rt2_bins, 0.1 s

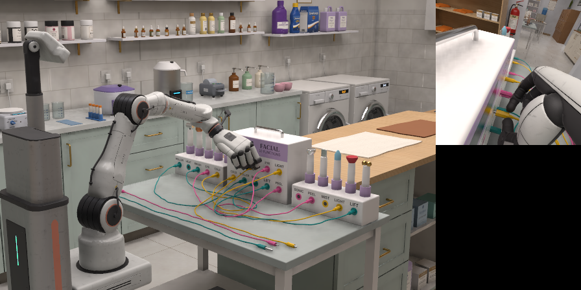R 729 -57 116, 40 -14 -91, -10 -99 11, 5, tips 22 47 155, 25 83 157, 9 64 90, -15 60 80, -31 59 73. Base. Camera -1011 -1597 746, 69 69 -22, 70 -71 0

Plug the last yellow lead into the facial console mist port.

0 125 128 128 128 128 128 255 128 128 128 128 129 128 128 128 128 128 128 128 128 128 128 128 128 128
